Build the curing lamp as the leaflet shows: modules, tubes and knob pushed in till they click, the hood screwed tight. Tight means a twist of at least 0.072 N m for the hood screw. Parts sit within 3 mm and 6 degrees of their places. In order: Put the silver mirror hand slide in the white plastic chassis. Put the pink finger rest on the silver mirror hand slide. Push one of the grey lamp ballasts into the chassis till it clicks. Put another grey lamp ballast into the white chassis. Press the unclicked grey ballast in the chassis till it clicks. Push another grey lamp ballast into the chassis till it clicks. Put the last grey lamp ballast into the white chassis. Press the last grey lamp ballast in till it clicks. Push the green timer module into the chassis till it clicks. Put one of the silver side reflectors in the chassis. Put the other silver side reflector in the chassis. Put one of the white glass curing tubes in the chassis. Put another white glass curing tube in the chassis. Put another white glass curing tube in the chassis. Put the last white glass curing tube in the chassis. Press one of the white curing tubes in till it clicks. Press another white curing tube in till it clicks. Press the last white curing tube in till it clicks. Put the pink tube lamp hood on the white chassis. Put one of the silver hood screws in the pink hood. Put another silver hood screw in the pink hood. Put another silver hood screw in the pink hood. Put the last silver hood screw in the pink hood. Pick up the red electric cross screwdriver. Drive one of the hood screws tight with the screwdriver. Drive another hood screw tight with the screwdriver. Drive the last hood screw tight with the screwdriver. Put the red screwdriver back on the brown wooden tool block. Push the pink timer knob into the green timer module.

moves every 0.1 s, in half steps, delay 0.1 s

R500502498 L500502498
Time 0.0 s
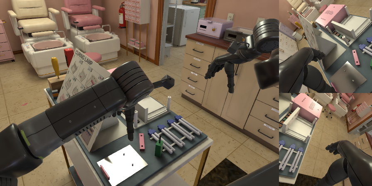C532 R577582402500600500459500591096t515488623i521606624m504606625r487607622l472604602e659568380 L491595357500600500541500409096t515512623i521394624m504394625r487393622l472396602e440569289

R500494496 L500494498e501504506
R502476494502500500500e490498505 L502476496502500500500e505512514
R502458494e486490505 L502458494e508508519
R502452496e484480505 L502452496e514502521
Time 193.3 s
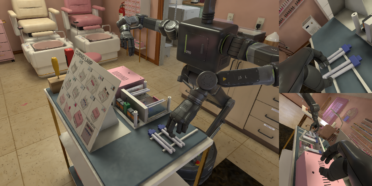C532 R490595510508591459518458411015t515532625i524561626m506561625r490540566l479540559e506569622 L539631387500600500581500559033t515477624i523429625m506429625r490460566l479461560e634564390

L496540506e484512499
L500522500
hold
hold
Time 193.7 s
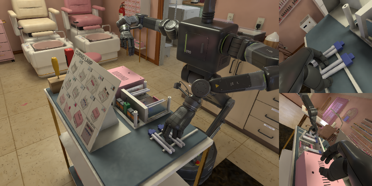C532 R490594510508591459518458411015t515532625i524561626m506561625r490540566l479540559e506568622 L537637388500600500581500558033t515477624i523429625m506429625r490460566l479461560e632565390

hold
hold
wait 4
Lt500494500i500505500m500505500
Lt500490500i500510500m500510500
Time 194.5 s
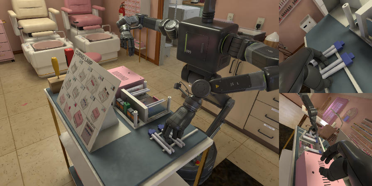C532 R490595510508591459518458411015t515532625i524561626m506561625r490540566l479540559e506568622 L538638388500600500581500558031t515476624i523430625m506430625r490460566l479461560e632565390

Lt501496500i500501500m500502500l500500499
Lt501490497i500503499m500503498r500500497l500500498
Lt502483495i499505498m500506497l501500497
Lt501483495i499508498m500508497r500500497
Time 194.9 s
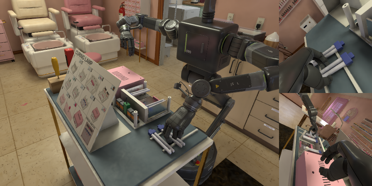C532 R490595510508591459518458411015t515532625i524561626m506561625r490540566l479540559e506568622 L538638388500600500581500558023t515471624i524433625m506433625r490460564l479461558e632565390

Li499510497m500509497r500500497l501499497
Lt501484495r500500497
Lr500500497l500500498
Lr500499497l500500498
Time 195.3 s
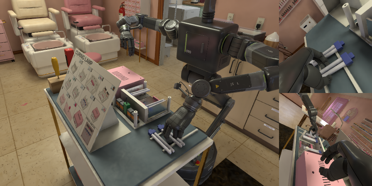C532 R490595510508591459518458411015t515532625i524561626m506561625r490540566l479540559e506568622 L538638388500600500581500558022t515470624i524434625m506434625r490460561l479460555e632565390

L500482502500498500500
L500456504500496500500r500499497l500499498
L497428516500488500500
L491412531502480500500e486460503
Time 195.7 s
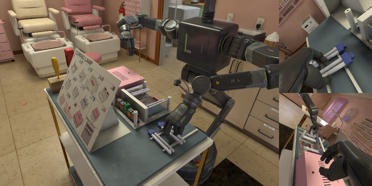C532 R490595510508591459518458411015t515532625i524561626m506561625r490540566l479540559e506568622 L537630389500600500579500561022t515470624i524434625m506434625r490459557l478460552e633563390

L484408549500468500500r500499499l500499499
L477414562500458500500
L472432574500448500500
L471458580500442500500i499508498r500499499e392454521
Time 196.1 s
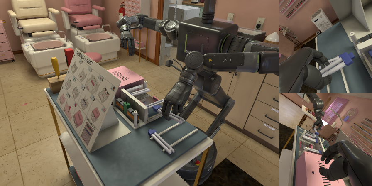C532 R490595510508591459518458411015t515532625i524561626m506561625r490540566l479540559e506569622 L533613401500600500559500581022t515470624i524434625m506434625r490458557l478459551e621554392

L469480586500440500500e375464532
L469492586500440498500e372476539
L469498588500440498500e369484551
L469500586500440500500e378474564
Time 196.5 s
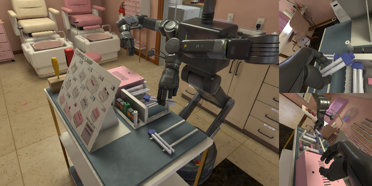C532 R490595510508591459518458411015t515532625i524561626m506561625r490540566l479540559e506569622 L527611416500600500525500597022t515470624i524434625m506434625r490457556l478459551e603549397

L471500586500440500500e387462579
L473498584500440500500e401474578
L473500584500440500500e407498576
L471504584502440500500e413516575
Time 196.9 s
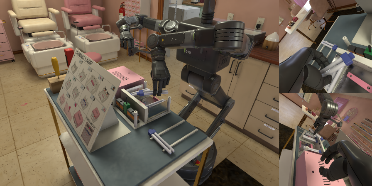C532 R490595510508591459518458411015t515532625i524561626m506561625r490540566l479540559e506569622 L521611434500600500482500598022t515470624i524434625m506434625r490457556l478459551e579543411

L473516578500442500500
L476532572500448500500
L482544553500462500500e448562542
L490548525502480502500e473560514
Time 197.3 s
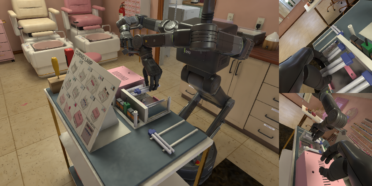C532 R490595510508591459518458411015t515532625i524561626m506561625r490540566l479540559e506569622 L515616450500600499446501584022t515470624i524434625m506434625r490457556l478459551e563548426

L498538506
L502518498
L502504500500500500500
L502498500
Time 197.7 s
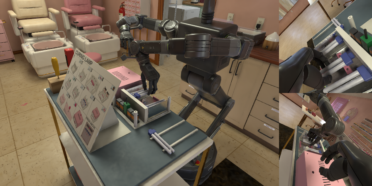C532 R490595510508591459518458411015t515532625i524561626m506561625r490540566l479540559e506569622 L514623452500600500441500581022t515470624i524434625m506434625r490457556l478459551e560557428

hold
hold
L500498498498502500500
L500500500496502500500e494514505
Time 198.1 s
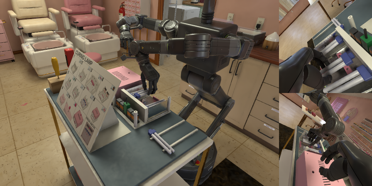C532 R490595510508591459518458411015t515532625i524561626m506561625r490540566l479540559e506569622 L514623452500600500441500581022t515470624i524434625m506434625r490457556l478459551e559557428

L500500500e494518503
L500500498e496518500
L498498496
L498498496
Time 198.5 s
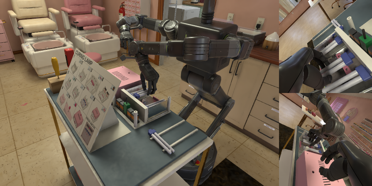C532 R490595510508591459518458411015t515532625i524561626m506561625r490540566l479540559e506569622 L513623451501600498442502581022t515470624i524434625m506434625r490457556l478459551e559559428

L496498496
L496498496
L496498496
L495498494
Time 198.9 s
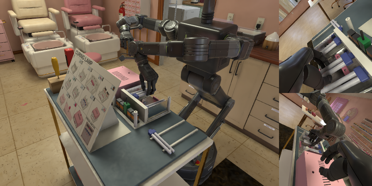C532 R490595510508591459518458411015t515532625i524561626m506561625r490540566l479540559e506569622 L512623451501600498442502581022t515470624i524434625m506434625r490457556l478459551e559560428

L495498494
L495498494
hold
hold
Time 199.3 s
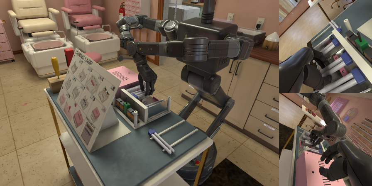C532 R490595510508591459518458411015t515532625i524561626m506561625r490540566l479540559e506569622 L511623449501600498442502581022t515470624i524434625m506434625r490457556l478459551e558560429

hold
Lt501492498i499505499m500504499
Lt499500500i500501500m500501500
Lt500501500i500499500m500499500
Lt500501500i500498500m500498500
Lt500501500
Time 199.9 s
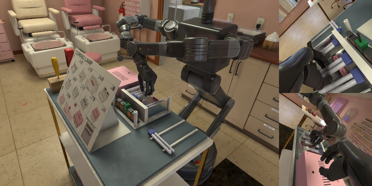C532 R490595510508591459518458411015t515532625i524561626m506561625r490540566l479540559e506569622 L511623449500600498442502581025t515473624i524432625m506433625r490457556l478459551e558560429

hold
hold
Lt500502500r500502502l500501502
Lr500502506l500501503
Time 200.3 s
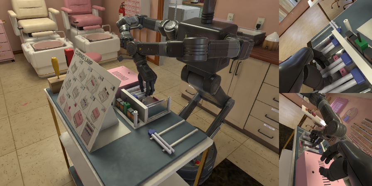C532 R490595510508591459518458411015t515532625i524561626m506561625r490540566l479540559e506569622 L511623449500600498442502581027t515473624i524431625m507432625r490457556l478459551e558560429

Lt500502500m500499500r500500505l501503504
L502488500r500500503l501501505
L502472500r500500502e502480504
L505458486500508500500i500499500r500500502l500499503e510456499
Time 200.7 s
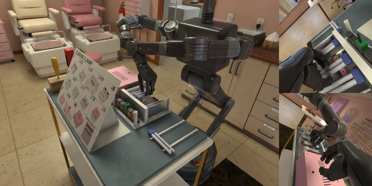C532 R490595510508591459518458411015t515532625i524561626m506561625r490540566l479540559e506569622 L510621449500600498442502581029t515475624i524431625m507431625r490459562l479461557e558560429

L513450463500520500500r500500502l500500502e528446478
L522456436500536500500r500500502e548452452
L528476412500552500500r500500502e566466431
L533492396500560500500e583476419
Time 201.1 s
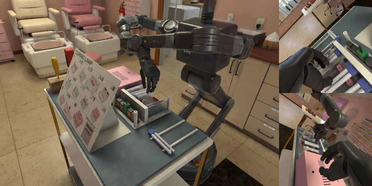C532 R490595510508591459518458411015t515532625i524561626m506561625r490540566l479540559e506569622 L514613438500600498463502593030t515475624i524431625m507431625r490459565l478461559e568549420

L533498392500562500500r500501501e593484420
L533498392500562500500r500501501e603486424
L533500394500564498500
L533496394500564500500
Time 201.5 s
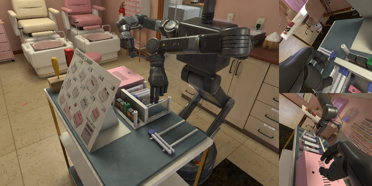C532 R490595510508591459518458411015t515532625i524561626m506561625r490540566l479540559e506569622 L519613418500600499501501600030t515475624i524430625m507431625r490460566l478461559e583547407

L533502394500564500500
L533508394500562500500
L533518392500562500500e615526466
L531528396500560500500
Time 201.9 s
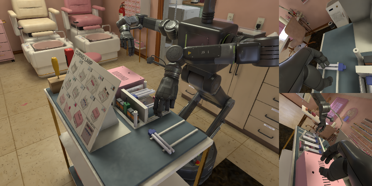C532 R490595510508591459518458411015t515532625i524561626m506561625r490540566l479540559e506569622 L525614396500600499545501589030t515475624i524430625m507431625r490460566l478461559e608549395

L529534400500558500500
L525534414502550500500
L522530432502540500500
L514518455500526500500
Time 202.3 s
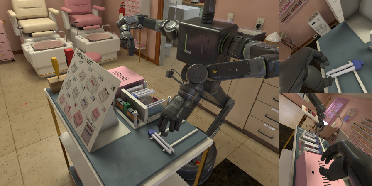C532 R490595510508591459518458411015t515532625i524561626m506561625r490540566l479540559e506569622 L531621377500600500575500566030t515475624i524430625m507431625r490460566l478461559e626556391

L506508478
hold
L500498502500500502500
hold
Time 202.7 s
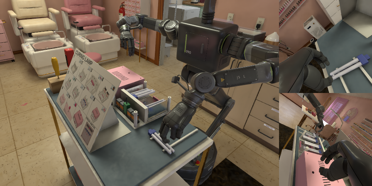C532 R490595510508591459518458411015t515532625i524561626m506561625r490540566l479540559e506569622 L532623373500600500580500560030t515475624i524430625m507431625r490460566l478461559e629559391

L502498500500500500500
hold
hold
L491516511500502500500t500502500i500499500m500499500
L482536521500506500500
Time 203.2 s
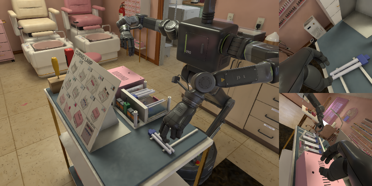C532 R490595510508591459518458411015t515532625i524561626m506561625r490540566l479540559e506569622 L532623373500600500580500559030t515475624i524430625m507431625r490460566l478461559e629559391

L480552526500506500500m500499500e474514498
L480556524500504500500e470512499
L487550517
L496538506500502502500
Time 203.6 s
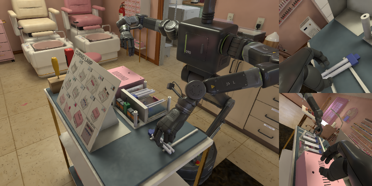C532 R490595510508591459518458411015t515532625i524561626m506561625r490540566l479540559e506569622 L527633378500600500583500556033t515477624i524430625m507430625r490460566l478461559e624562390

L504526502
L502506500
hold
hold
hold
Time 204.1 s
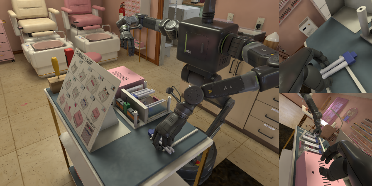C532 R490595510508591459518458411015t515532625i524561626m506561625r490540566l479540559e506568622 L527638379500600500583500556033t515477624i524430625m507429625r490460566l478461559e623564390

L502498500t500495500i500505500m500506500
Lt500490500i500510500m500510500
Lt501495499i499502499m500502499
Lt501490498i499503499m499503498r500500498l501500498
Lt502483495i499506498m499506497r500500497
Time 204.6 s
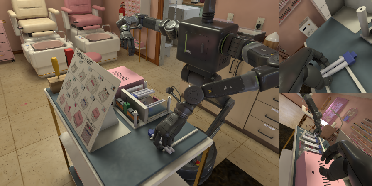C532 R490595510508591459518458411015t515532625i524561626m506561625r490540566l479540559e506568622 L527638379500600500583500556024t515473625i524435626m507435626r490460566l478461559e623564390

Li499508498m500508497l501500497
Lt501484495i499510497m500509497r500500497
Lr500500497l500500498
Lr500500497l500500498
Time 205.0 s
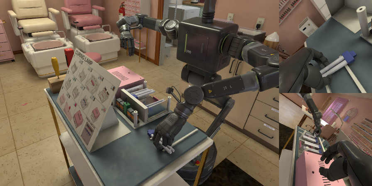C532 R490595510508591459518458411015t515532625i524561626m506561625r490540566l479540559e506568622 L527638379500600500583500556022t515471624i524434625m507434625r491460562l479461556e623564390

Li499509498r500500497l500499498
L502484502500498500500
L501458508500494500500t501483495r500499497l500499498
L498432524500484500500
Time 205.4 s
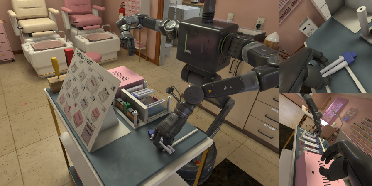C532 R490595510508591459518458411015t515532625i524561626m506561625r490540566l479540559e506568622 L527637379500600500583500556022t515471624i524435625m506435625r491460559l479460554e623564390

L496418546500468500500e490458505
L495414562500458500500r499499499l500499499e471452508
L496412566500454500500e459450515
L494418570500450500500e450446518
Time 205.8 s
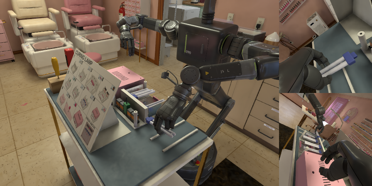C532 R490595510508591459518458411015t515532625i524561626m506561625r490540566l479540559e506569622 L526620389499600500567500574022t514471624i524435625m506434625r490459557l478459552e619554392

L496434576500446498500t502483495r500498499l500499499e430452524
L495452582500444498500e419458529
L495476584500442498500e411466535
L493490584500440498500e404472542
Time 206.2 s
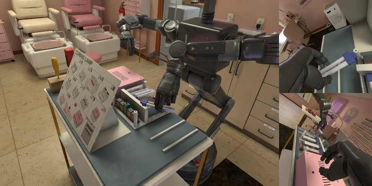C532 R490595510508591459518458411015t515532625i524561626m506561625r490540566l479540559e506569622 L525608402499600500539500592022t514471624i524435625m506434625r490457556l478458551e608547396

L493496586500440500500
L495504586502440500500e405484554
L495510586502440498500e410464571
L495514584500440498500e413466577
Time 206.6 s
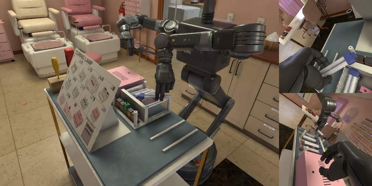C532 R490595510508591459518458411015t515532625i524561626m506561625r490540566l479540559e506569622 L524608422499600500493500600022t514471624i524435625m506434625r490457556l478458551e585540409

L495522584500440500500e420494568
L497532578500444500500e429516556
L498542572502448500500e435518557
L498546552500460500500e448516550
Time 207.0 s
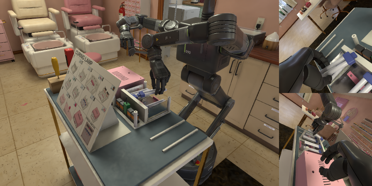C532 R490595510508591459518458411015t515532625i524561626m506561625r490540566l479540559e506569622 L523614438500600499453501588022t514471624i524435625m506434625r490457556l478458551e570540422

L498548526500480500500e470516528
L499538506502494500500
hold
L502502498
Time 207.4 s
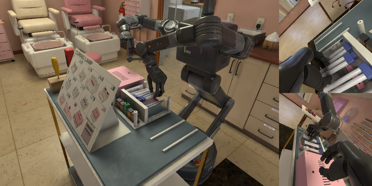C532 R490595510508591459518458411015t515532625i524561626m506561625r490540566l479540559e506569622 L522622444500600500441500581022t514471624i524435625m506434625r490457556l478458551e566543425

hold
hold
L500500500496498504500
L500502500494498505500
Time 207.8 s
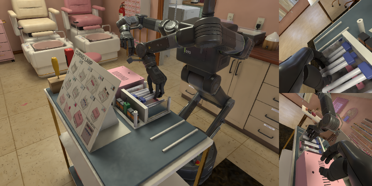C532 R490595510508591459518458411015t515532625i524561626m506561625r490540566l479540559e506569622 L522622444500600500441500581022t514471624i524435625m506434625r490457556l478458551e566543425

hold
L500498498
L498498496500500502500
L498498496
